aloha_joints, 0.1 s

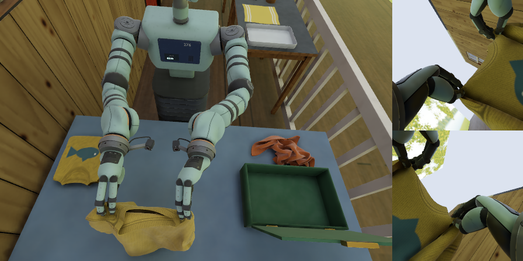R joints 90 15 -18 45 2 -38 44, 808 -69 1275, 85 1 -53, 52 14 84, 0, tips 12 40 101, 18 45 104, 3 49 104. L joints 92 24 -35 48 16 -37 44, 806 82 1276, 85 1 -53, -52 26 -82, 0, tips 14 -37 102, 17 -49 105, 4 -45 104. Torso joints 255. Base. Camera 875 85 1697, -53 2 -85, -5 100 5
[1.598, 0.421, -0.602, 0.832, 0.277, -0.648, 0.767, 0.00, 0.014, -0.037, 0.102, 0.017, -0.049, 0.105, 0.004, -0.045, 0.104, 1.567, 0.267, -0.315, 0.785, 0.040, -0.671, 0.768, 0.00, 0.012, 0.040, 0.101, 0.018, 0.045, 0.104, 0.003, 0.049, 0.104, 0.255, 0.000, 0.000, 0.000]

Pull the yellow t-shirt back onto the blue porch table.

[1.507, 0.436, -0.585, 0.966, 0.296, -0.743, 0.794, 0.00, 0.015, -0.050, 0.097, 0.017, -0.036, 0.100, 0.004, -0.042, 0.102, 1.465, 0.264, -0.300, 0.930, 0.084, -0.775, 0.761, 0.00, 0.018, 0.067, 0.082, 0.016, 0.024, 0.092, 0.004, 0.037, 0.098, 0.255, 0.000, 0.000, 0.000]
